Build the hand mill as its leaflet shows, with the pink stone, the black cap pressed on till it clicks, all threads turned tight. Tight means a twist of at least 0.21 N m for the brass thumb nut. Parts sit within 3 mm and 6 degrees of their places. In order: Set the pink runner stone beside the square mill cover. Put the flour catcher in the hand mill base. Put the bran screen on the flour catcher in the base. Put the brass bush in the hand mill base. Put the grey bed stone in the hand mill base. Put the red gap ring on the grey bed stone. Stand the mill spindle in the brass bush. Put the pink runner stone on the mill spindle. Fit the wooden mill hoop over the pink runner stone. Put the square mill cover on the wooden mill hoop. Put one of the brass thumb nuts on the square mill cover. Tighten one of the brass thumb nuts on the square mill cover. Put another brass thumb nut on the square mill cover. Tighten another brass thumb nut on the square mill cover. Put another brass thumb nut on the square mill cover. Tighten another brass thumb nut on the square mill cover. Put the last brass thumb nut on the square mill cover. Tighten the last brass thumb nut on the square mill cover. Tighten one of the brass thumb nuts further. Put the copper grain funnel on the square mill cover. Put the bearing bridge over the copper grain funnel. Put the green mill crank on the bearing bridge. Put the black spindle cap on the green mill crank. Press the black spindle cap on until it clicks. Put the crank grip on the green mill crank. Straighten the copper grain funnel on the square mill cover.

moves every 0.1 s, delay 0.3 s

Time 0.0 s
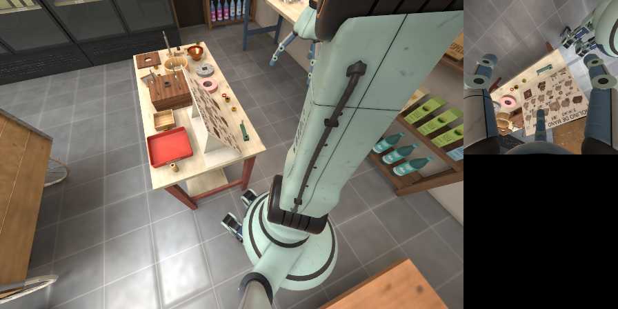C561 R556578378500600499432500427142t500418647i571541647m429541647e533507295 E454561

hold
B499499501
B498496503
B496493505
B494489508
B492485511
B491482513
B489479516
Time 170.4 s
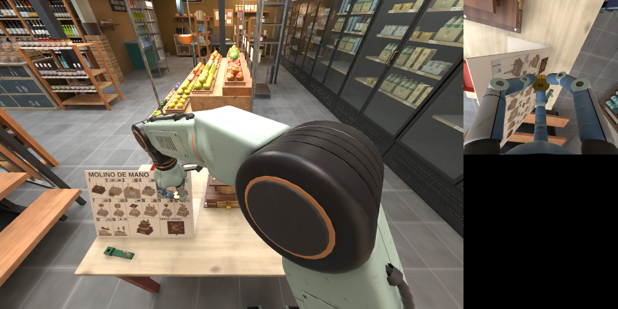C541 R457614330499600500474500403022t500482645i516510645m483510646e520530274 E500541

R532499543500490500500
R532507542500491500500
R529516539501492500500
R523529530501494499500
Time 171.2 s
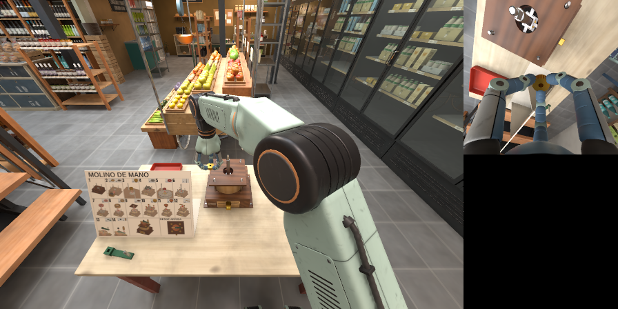C541 R480615362499600499501499400021t500482645i516509645m483510646e527538289 E500541

Ri468484477
hold
hold
hold
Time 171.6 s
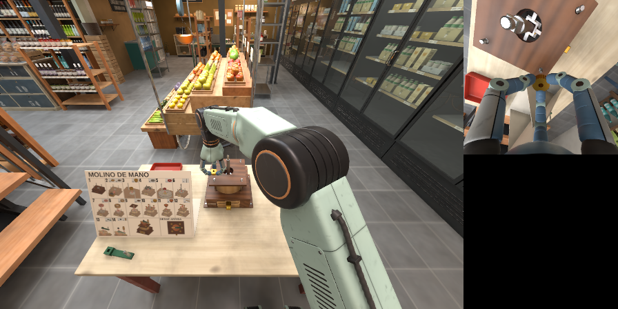C541 R482625364499600499501499400021t500482645i516509645m483510646e526541292 E500541

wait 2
R500508500500500501500
R500517500500500502500
R500518500
R500514500
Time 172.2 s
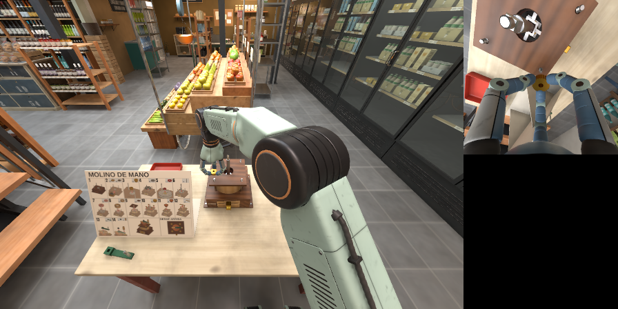C541 R482625364499600499501499400021t500482645i516510645m483510646e527541292 E500541

R500508500
hold
hold
hold
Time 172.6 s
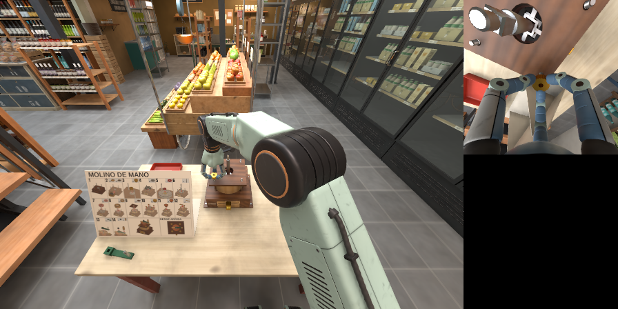C541 R482632364497600499501499400021t500482645i516510645m483510646e526543293 E500541

R499501500
R499503500
R500504500
R500504500
R500503500t499525485i469485477m535480472
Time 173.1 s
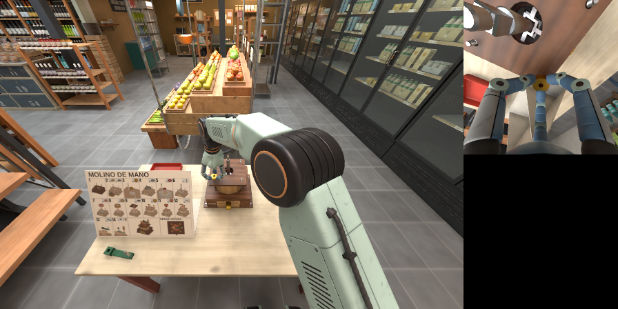C541 R482633364497600499501499400021t500482645i516510645m483510646e526543293 E500541

hold
hold
hold
R500502500
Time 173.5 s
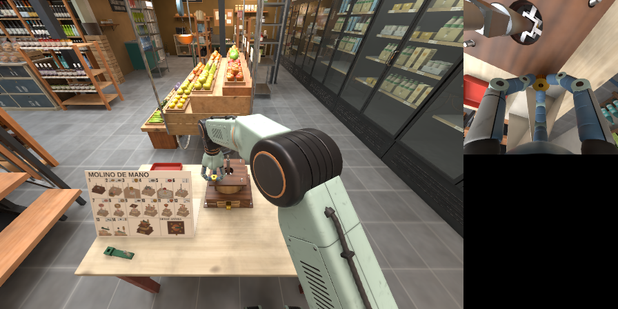C541 R482635364497600499501499400022t500482645i516510645m483510646e526543294 E500541

R500504500t499525485i469484477m536479471
R500503500
hold
hold
R500500500500524500500
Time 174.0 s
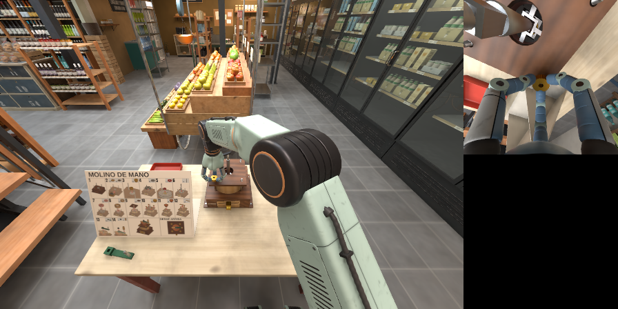C541 R482636364497600499501499400021t500482645i516510645m483510646e526544294 E500541

R500500500500547500500
R500500499500556500500
R500500499500556500500
R500500499500556500500
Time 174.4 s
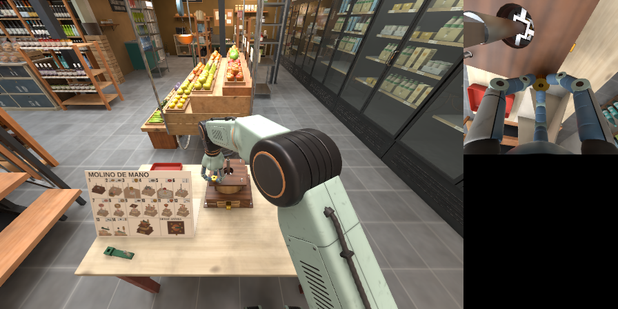C541 R482636364497600500476499403021t500482645i516510645m483510646e526543294 E500541

R499500499500557500500t499525486i469485478
R499500500500556500500
R499500500500556501500
R499500500500556501500
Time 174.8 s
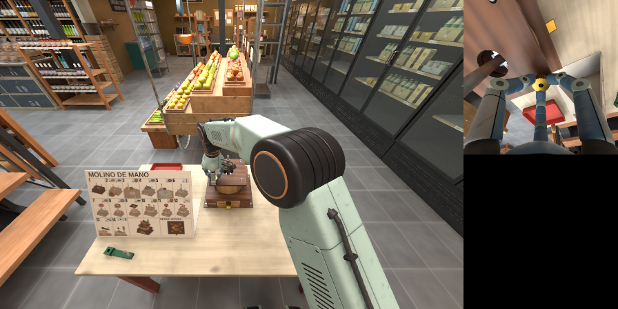C541 R482636364498600502411499454021t500482645i516510645m483510646e526542293 E500541

R499500500500556500500t499525486m535479471
R499500501500556500500t499524486i469485479m535480472
R499500501500557500500
R499500501500557500500t499524486i469486479m536479470
